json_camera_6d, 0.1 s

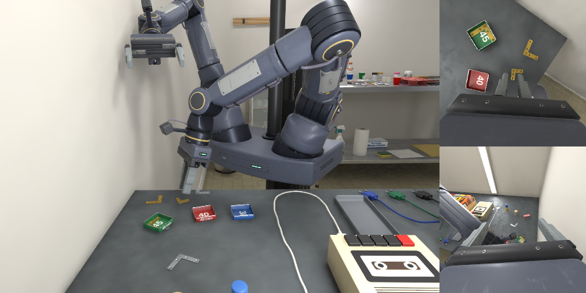R -151 -202 706, 23 65 -73, -97 9 -23, 110. L -90 104 767, -25 95 18, -42 -27 87, 20. Camera 379, -3 -95 -31
{"right": {"position": [-0.151, -0.202, 0.706], "rotation": [0.082, -0.758, -0.647, -0.969, 0.092, -0.230], "gripper": 0.110}, "left": {"position": [-0.090, 0.104, 0.767], "rotation": [-0.873, -0.144, -0.467, -0.418, -0.273, 0.866], "gripper": 0.020}}

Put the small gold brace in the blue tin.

{"right": {"position": [-0.151, -0.202, 0.706], "rotation": [0.082, -0.759, -0.646, -0.969, 0.091, -0.230], "gripper": 0.110}, "left": {"position": [-0.091, 0.110, 0.769], "rotation": [-0.872, -0.143, -0.468, -0.420, -0.273, 0.866], "gripper": 0.020}}
